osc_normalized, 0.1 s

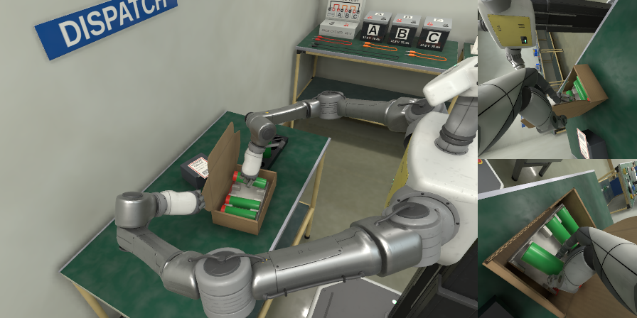R 622 -61 67, 35 -23 -91, -18 93 -31, 19, tips 15 26 134, 19 75 135, 7 48 68, -11 47 60. L 668 235 211, 33 -71 -62, 90 43 0, 17, tips 15 -28 134, 16 -74 135, 7 -47 80, -11 -43 71. Base. Camera 208 726 939, 38 -66 -65, -88 -48 -3

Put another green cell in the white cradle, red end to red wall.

[0.002, -0.020, -0.053, 0.000, 0.000, 0.000, 0.92, 0.000, 0.000, 0.000, 0.000, 0.000, 0.000, 0.000, 0.000, 0.000, 0.000, 0.000, 0.000, 0.000, 0.000, 0.000, 0.000, 0.000, 0.000, 0.68, 0.000, 0.000, 0.000, 0.000, 0.000, 0.000, 0.000, 0.000, 0.000, 0.000, 0.000, 0.000, 0.000, 0.000, 0.000]
